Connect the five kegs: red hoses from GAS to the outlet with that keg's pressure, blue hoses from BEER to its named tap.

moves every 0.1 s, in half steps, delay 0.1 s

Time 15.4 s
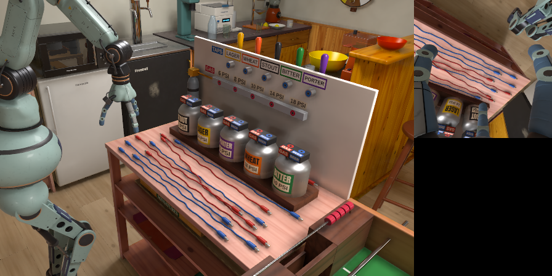C529 R431646542500600501437500578142t500418647i571541647m429541647e363528558

B504465500
B504463499
B504463499
B505462500
B505461500
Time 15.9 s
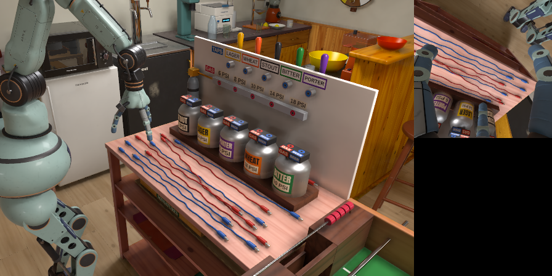C529 R445646528500600501437500578142t500418647i571541647m429541647e377528545

B505461500
B505460500
B505460500
B505460500
B505461500
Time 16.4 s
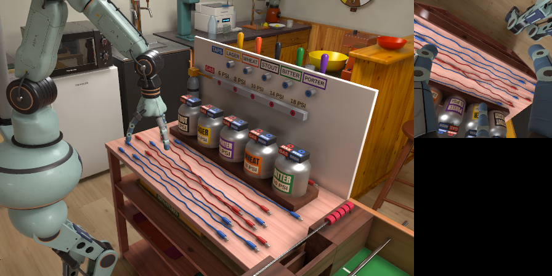C529 R461646513500600501437500578142t500418647i571541647m429541647e392528530

B505460500
B505461500
B505461500
B504462500
B504463500
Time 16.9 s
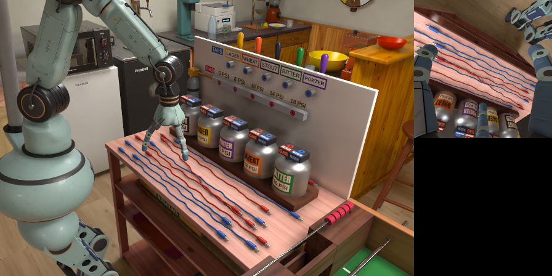C529 R477646498500600501437500578142t500418647i571541647m429541647e408528514

B504464500
B505465500
B504466500
B504467500
B504469500
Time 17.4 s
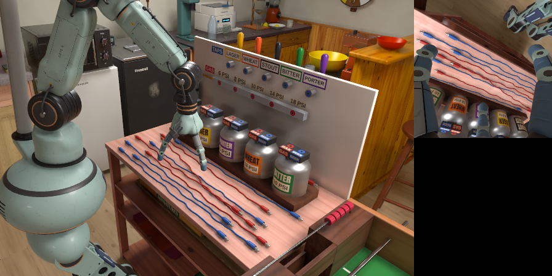C529 R492646483500600501437500578142t500418647i571541647m429541647e425528498

B504471500
B503473500
B503474500
B503476500
B503478500
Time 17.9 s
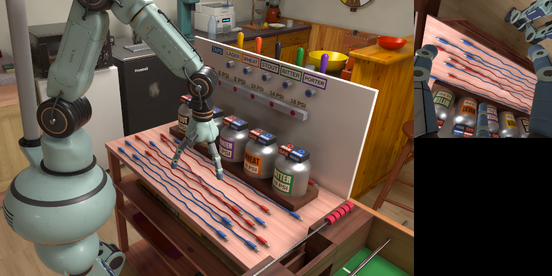C529 R503646473500600501437500578142t500418647i571541647m429541647e436528488

B502481500
B502483500
B502485500
B502487500
B501489500
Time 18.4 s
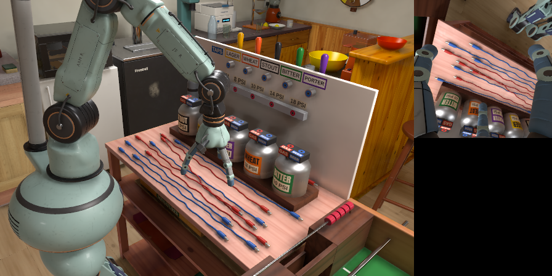C529 R509646467500600501437500578142t500418647i571541647m429541647e442528483

B501492500
B501495500
B500497500
hold
hold
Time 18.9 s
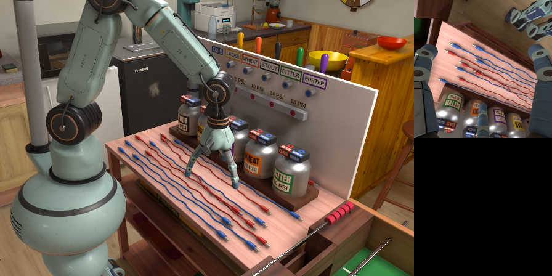C529 R511646465500600501437500578142t500418647i571541647m429541647e444528480

hold
hold
hold
hold
R493500512499502502500t500503500i497498500m503498500
R487502525497506503500t500512500i490494500m510494500
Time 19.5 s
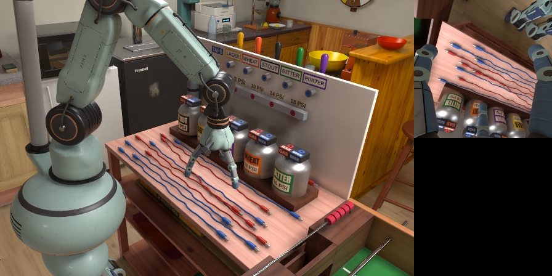C529 R511646465500600501437500578142t500418647i571541647m429541647e444528480

R482504540496514505500i490494500m510494500
R476504550495520506500t500510499i491495499m509495499
R470506561492526509500t500507499i491495499m509495499
R465508570491530511500t500506500i490495500m510495500
R464508574490534512500t500505500i489494500m511494500
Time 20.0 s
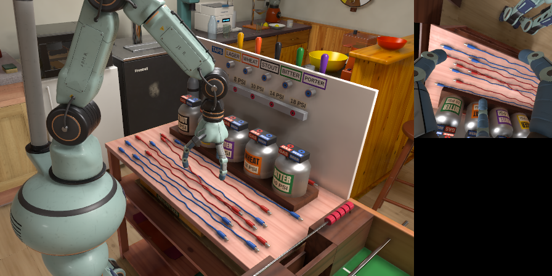C529 R505647476495600496449501586117t500433646i557533647m443533647e442527484

R464508574490534512500t500506500i489494500m511494500
R464508574491534514500t500507500i490494500m510494500
R464508574493536512500t500508500i490494500m510494500
R465510573493534512500t500509500i490494500m510494500
R464510574491534514500t500509500i490494500m510494500
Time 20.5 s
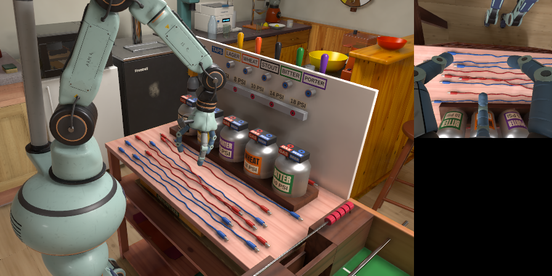C529 R494649498480597490482507598084t500444646i540524647m460524647e444529493

R466510576491534514500t500509500i490494500m510494500
R466510576491536514500t500512500i490494500m510494500
R464510574491536514500t500512500i490494500m510494500
R464512574493534512500t500512500i496497500m504497500
R465512573493534512500t500512500i496497500m504497500
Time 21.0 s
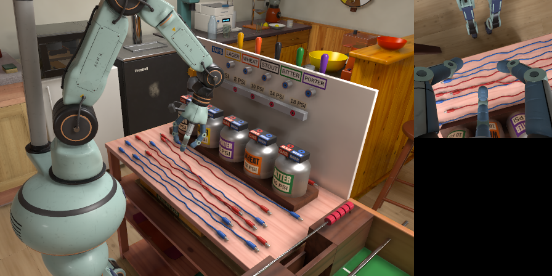C529 R483652519465593489513516598050t500461646i526515647m474515647e448532501

R465512573491534514500t500512500i497498500m503498500
R465514573491534514500t500506498i488494496m512494496
R465514573491536511500t500503500i498499500m502499500
R465514573491536511500t500508498i490494496m510494496
R465514573493534512500t500517493i482490490m518490490
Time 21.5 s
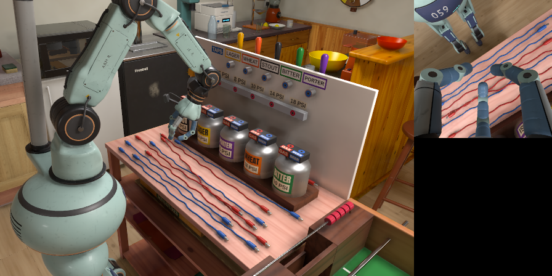C529 R474655537453588493538527588030t500473645i518511645m482511645e452536509

R465516573491534514500t500500501i504502502m496502502
R465518573491536514500i510506504m490506504
R467518571493536512500
R467518571493534512500
R465520573493534512500
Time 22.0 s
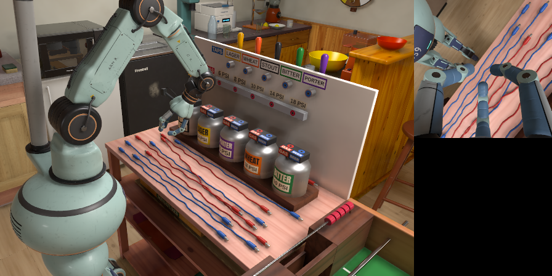C529 R464659557443582502560541569031t500475646i520512646m480512646e455542518

R465522573493536512500
R467522571493536512500
R465522570493536512500
R466524568493534512500
R468526570491534511500
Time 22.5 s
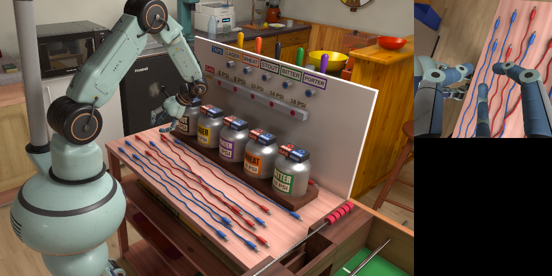C529 R453665577436576514573554542035t500474647i522513646m478513646e456549528

R467528571491536511500
R468528570493536512500
R469530568493536512500
R468532567493536512500
R466536568491536511500
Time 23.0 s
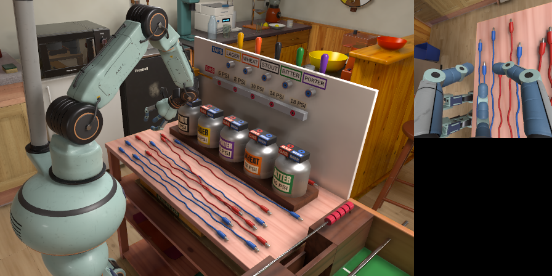C529 R443673598435570530575566509035t500474647i522513646m478513646e454558540

R468536567491534511500
R469538565493536512500
R470540564493536512500
R472544562491536511500
R470548561491536511500
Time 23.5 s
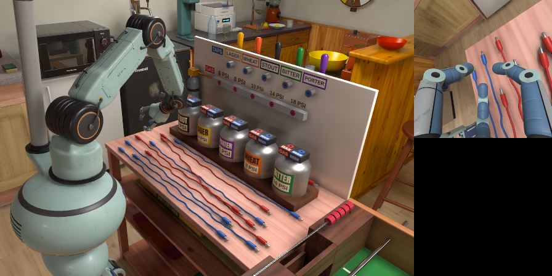C529 R434682615438566542566573482035t500474647i522513646m478513646e452566548

R471554557491536511500
R475556552491534511500
R480554540492530509500
R487550528495524506500
R493542518497516503500
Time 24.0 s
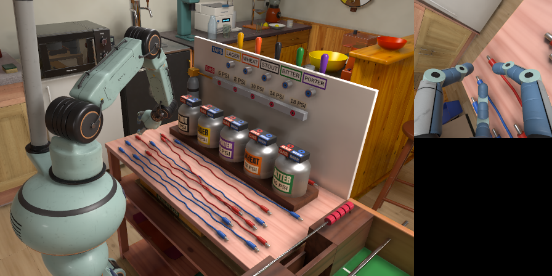C529 R426696630446565554548576457035t500474647i522513646m478513646e446578558

R497534510499510502500
R496518505
hold
R500500500
hold
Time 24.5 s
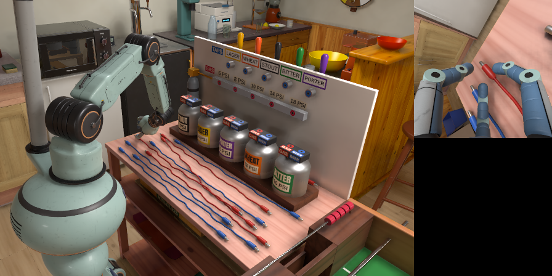C529 R425703632449564557543576452035t500474647i522513646m478513646e445584561

R499502502t500505500i496498500m504498500
R486508504500496500500
R475514508499494502500i496498500m504498500
R482518506t500504499i496498499m504498499
R496518502500498500500t500509497i490494496m510494496
R500520500t500499500i500500501m500500501
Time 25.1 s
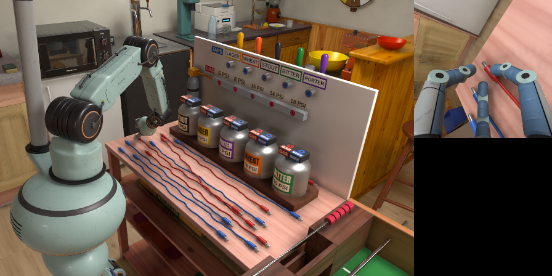C529 R421707634447564555544576453024t500481646i517510646m483510646e444587563

R500524500t500497501i502501501m498501501
R500524500
R500524500
R500514500
R499510502500500500500i502504502m499504502
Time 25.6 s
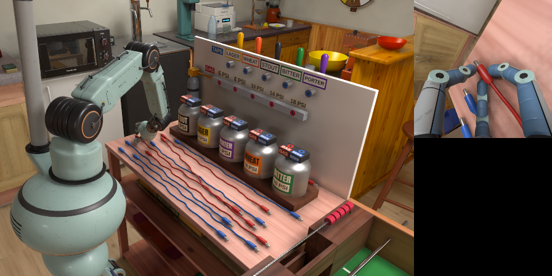C529 R421712633447564555544577453022t500480647i516507645m483507645e444592564

Rm499506502
Ri502506503m498507503
Rt500505500i498503502m503504502
Ri497502502m503503502
Rt500505500i496501501m504502501
Rt500501499i498502500m503503500
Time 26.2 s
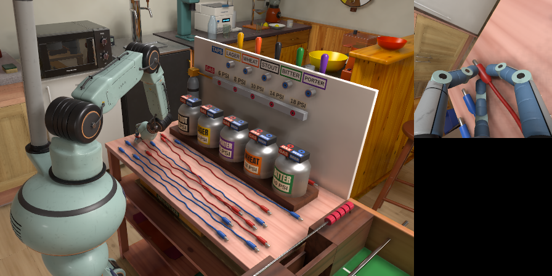C529 R422712633447564555544577454016t500484647i515505646m485504646e445592564

Rt500505497i492500496m508500496
Rt500510494i486496492m515496492
Rt500513493i482494490m518494490
R500506500
Rt500510495m517495491
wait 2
R498500499
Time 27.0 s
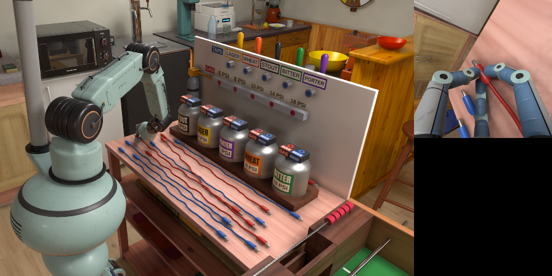C529 R421712634447564556544577454011t500487644i513503644m487503644e445592564

R498492499
R500482500
R503468500500500497500
R504452498496496492500
R507438495492494485500
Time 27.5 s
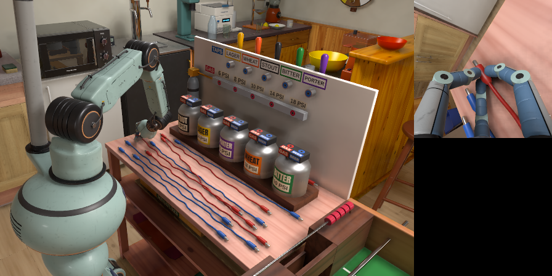C529 R422709633448565555545576453010t500488644i513504645m487503645e444588563

R514424493488492477500
R520418491485488472500t500508496
R527416489484488469500m518495490
R531420487484488469500
R536422485484488469500i482494490
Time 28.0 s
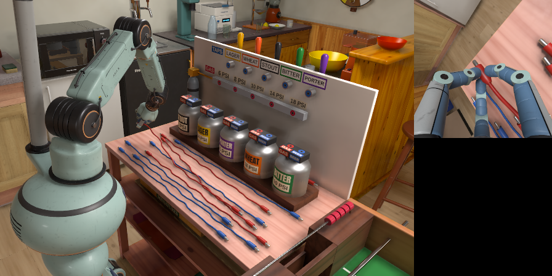C529 R426689631459580544564559451010t500488644i513504645m487504645e438567555

R541426485484488469500
R545428483484488469500
R549428481483488467500
R554430482483488467500
R557434482483488467500
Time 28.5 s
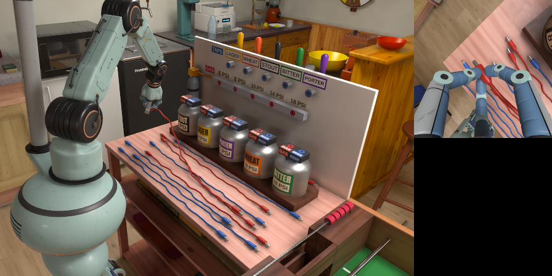C529 R438669627480594529582532453010t500488644i513504645m487504645e433552545

R561438483483488467500i482495490
R565442484483488467500
R570446488481488466500
R573452490483488467500
R578458494483488467500
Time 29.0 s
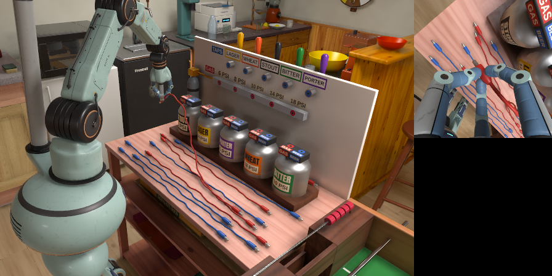C529 R457651622509599512593496462010t500488644i513504645m487504645e431546540

R582464495483490467500
R583470497484490466500
R585476501484488466500
R586484504483488467500t500507497
R586496504483488467500m519495490
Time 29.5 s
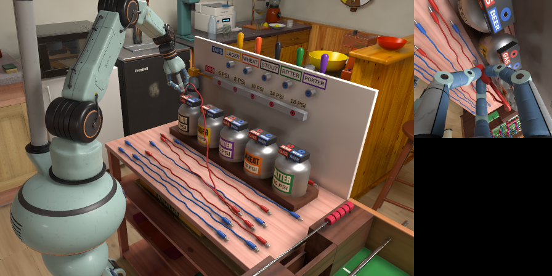C529 R478642621535594502591467474010t500488644i513504645m487504645e433549543

R585508508484488466500
R582522511484488466500
R569536514486490473500
R550544515490492481500
R529542512495494488500
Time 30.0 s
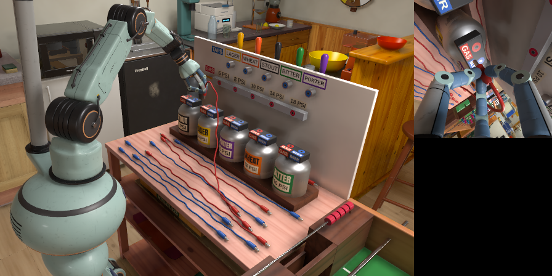C529 R502646624560580495579439491010t500488644i513505645m487504645e438562552

R516532508498498493500
R507516504i482494489
R503508500
Rm519496489
hold
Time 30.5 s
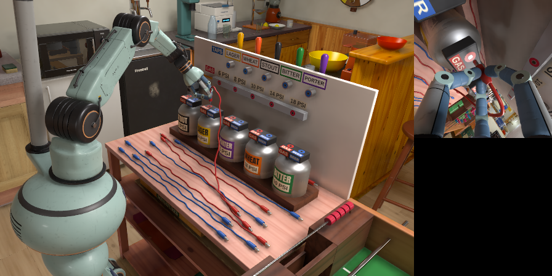C529 R505652625564577494576436493010t500488644i513504645m487504645e439566554

hold
hold
R499502502496500502500
R497504503492500504500
R498506506489500504500
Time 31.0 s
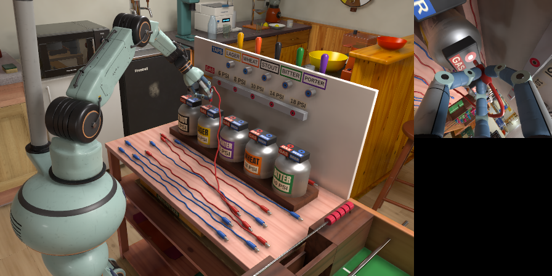C529 R505652625563577493577437494010t500488644i513505645m487504645e439567555

R498506506490500502500
Rm520496490
R500502500
R501508498
R500514500t500506497m520495489
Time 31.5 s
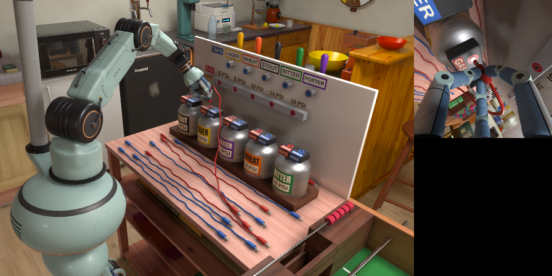C529 R505654626562578489578437497010t500489644i513505645m487504645e440571557

R500516500
R500516500i481494489
R500518500
R499520502i482494490
R500518500499500502500m519495489
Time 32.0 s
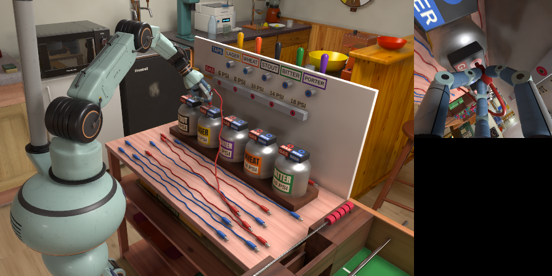C529 R505657626562578489578437497010t500489644i513505645m487505645e440572558

R500510500
Rt500504498
hold
Rt500507497i478491486m523492486
Rt500513493i471487479m530488479
R501512498t500513492i471486478m531488478
R500516500i470486478m531487477
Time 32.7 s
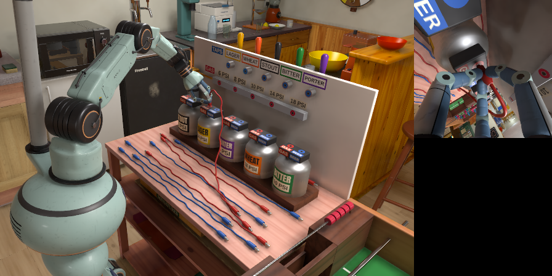C529 R504658626562578489578437497008t500491643i512506644m487505644e440573558

R500522500
R500526500t500511494
R501530498t500515490i473486480m527486480
hold
hold
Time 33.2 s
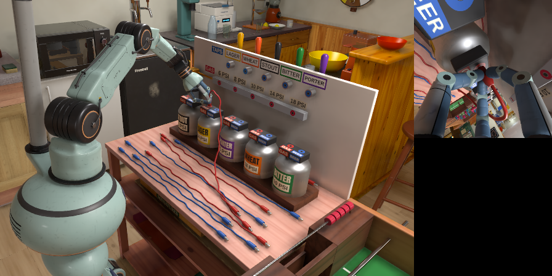C529 R504660626562577489578437497007t500493642i512507644m487506644e440573559

Rt500512492m528485480
hold
hold
hold
hold
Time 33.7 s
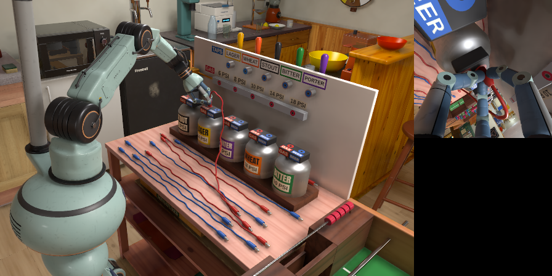C529 R504660626562577489578437497007t500495641i512508644m486507644e440573559

R497508500t500510493i476485483m526486483
R497498500t500505497i488493494m513493494
R497498500t500499500i500501500m500501500
R494498501t500497500i502502500m498502500
R486490501t500495500i503503499m497503499
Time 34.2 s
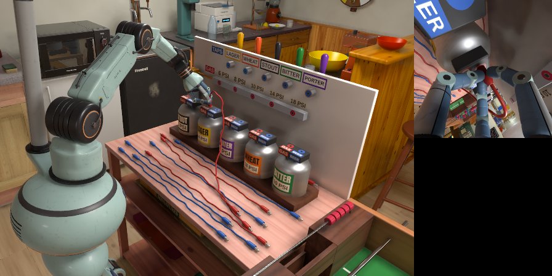C529 R504659626562578488578438497011t500494641i514509645m484508646e440573558

R476480501502500501500t500488503i507504500m493504500
R462470499503502505500t500486504i508504501m493505501
R449464496508506509500t500488504i506502501m496503501
R435462487513510516500t500492503i503501501m499502501
R424464479516512524500i501500501m500501501
